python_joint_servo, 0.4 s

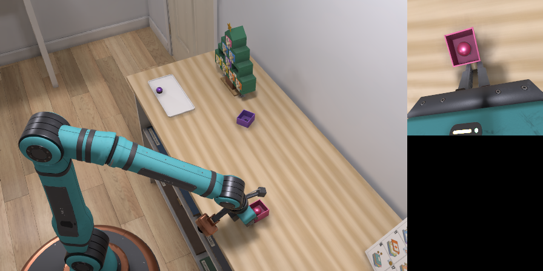R joints 46 -3 120 17 47 135, 502 -391 19, 35 -7 -93, -19 -98 0, 12. Base. Camera -168 -968 1322, 45 54 -71, 75 -67 -3
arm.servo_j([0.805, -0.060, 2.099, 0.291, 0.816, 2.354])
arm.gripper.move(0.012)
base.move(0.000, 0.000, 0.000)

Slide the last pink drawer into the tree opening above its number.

arm.servo_j([0.787, -0.074, 2.087, 0.282, 0.835, 2.296])
arm.gripper.move(0.000)
